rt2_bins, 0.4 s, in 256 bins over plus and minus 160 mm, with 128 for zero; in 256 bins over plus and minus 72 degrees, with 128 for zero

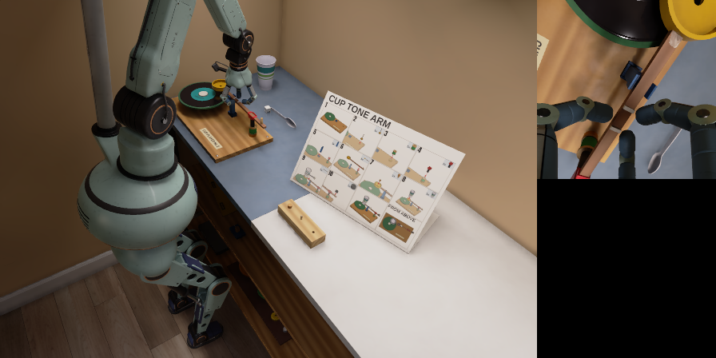R 355 187 916, 5 12 -99, 100 2 5, 26, tips 0 -24 132, 16 10 132, -17 11 132. Base. Camera -255 -906 1716, 41 60 -69, 84 -54 3

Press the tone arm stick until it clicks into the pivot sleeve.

0 128 128 138 128 128 128 207 128 130 128 129 128 128 129 127 128 128 128 128
